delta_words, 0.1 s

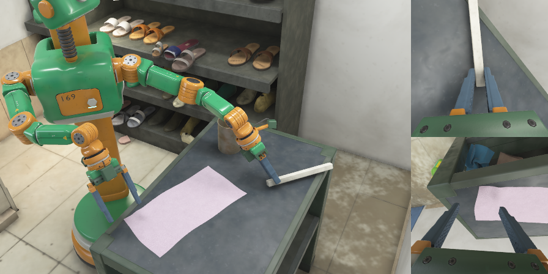R -257 818 736, 36 87 -35, 74 -3 67, 80. L 176 855 874, 51 83 -24, 27 -41 -87, 17. Camera 877, -3 62 79, 100 4 0

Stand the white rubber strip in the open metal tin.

R right 0 L left 6 up 18 near 5 tipnear 3 ccw 3 tipleft 2 close 17
